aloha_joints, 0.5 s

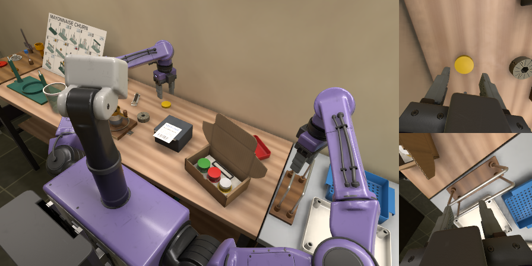R joints 162 54 44 93 -3 -135 8, 441 -342 203, 0 0 -100, 94 -35 0, 49. L joints 122 38 60 63 -25 -116 -45, 606 316 76, -1 -1 -100, -97 23 1, 57. Torso joints 574. Base. Camera -111 -313 721, 63 37 -69, 56 -83 6
[2.137, 0.659, 1.048, 1.099, -0.431, -2.022, -0.792, 0.61, 2.828, 0.938, 0.761, 1.617, -0.054, -2.352, 0.140, 0.52, 0.574, 0.000, 0.000, 0.000]

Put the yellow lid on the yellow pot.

[2.115, 0.674, 1.046, 1.121, -0.481, -1.967, -0.825, 0.61, 2.827, 0.937, 0.761, 1.617, -0.054, -2.352, 0.140, 0.52, 0.574, 0.000, 0.000, 0.000]
